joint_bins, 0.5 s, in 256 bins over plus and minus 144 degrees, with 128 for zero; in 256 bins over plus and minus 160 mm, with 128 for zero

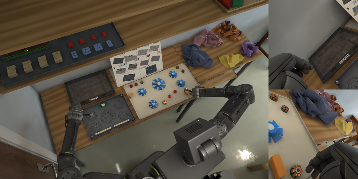R joints 84 85 -130 109 30 -63 125, 359 -515 57, 0 0 -100, 35 -94 0, 13, tips 13 26 104, 20 52 105, 5 52 106, -9 34 55, -18 33 50. L joints 114 56 -123 95 85 -42 28, 599 277 284, 0 0 -100, -97 26 0, 81, tips 13 10 103, 18 -89 104, 3 -90 105, -11 -90 102, -24 -88 86. Torso joints 760. Base. Camera 102 289 1362, 37 -30 -88, -57 -82 4

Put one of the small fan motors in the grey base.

128 128 128 128 128 128 128 43 128 128 128 128 128 128 128 128 128 128 128 128 128 128 128 128 128 128 128 128 128 128 255 128 128 128 128 128 128 128 128 128 128 128 128 128 128 128 128 128 128 128
